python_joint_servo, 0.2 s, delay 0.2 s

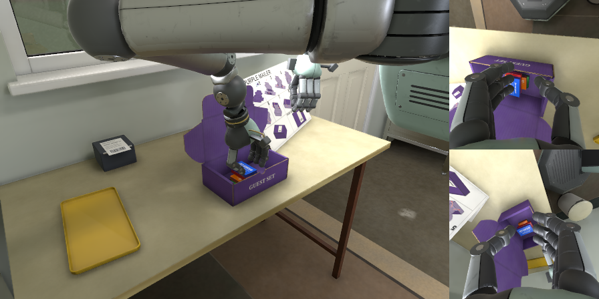R joints 110 30 -108 119 -68 9 20, 455 -76 248, 4 12 -99, -93 36 1, 30, tips 0 -25 145, 23 23 147, 0 23 146, -23 23 147. L joints 90 49 -111 121 -55 -6 68, 431 137 128, 3 -29 -96, 1 96 -29, 34, tips 0 27 145, 23 -25 146, 0 -25 146, -23 -25 146. Torso joints 771. Base. Camera -102 609 544, 72 -52 -46, -60 -80 -2
right.servo_j([1.914, 0.519, -1.886, 2.071, -1.184, 0.157, 0.354])
right.gripper.move(0.030)
right.move_thumb(0.000, -0.025, 0.145)
right.move_index(0.023, 0.023, 0.147)
right.move_middle(0.000, 0.023, 0.146)
right.move_ring(-0.023, 0.023, 0.147)
left.servo_j([1.573, 0.848, -1.930, 2.107, -0.966, -0.104, 1.187])
left.gripper.move(0.034)
left.move_thumb(0.000, 0.027, 0.145)
left.move_index(0.023, -0.025, 0.146)
left.move_middle(0.000, -0.025, 0.146)
left.move_ring(-0.023, -0.025, 0.146)
torso.move(0.771)
base.move(0.000, 0.000, 0.000)

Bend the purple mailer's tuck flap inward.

right.servo_j([1.999, 0.318, -1.901, 1.791, -1.214, 0.269, 0.119])
right.move_thumb(0.000, -0.024, 0.145)
right.move_ring(-0.023, 0.023, 0.146)
left.servo_j([1.478, 1.057, -1.905, 1.991, -0.698, 0.130, 0.881])
left.gripper.move(0.033)
left.move_thumb(0.000, 0.025, 0.145)
left.move_index(0.023, -0.024, 0.146)
left.move_middle(0.000, -0.024, 0.146)
left.move_ring(-0.023, -0.024, 0.146)
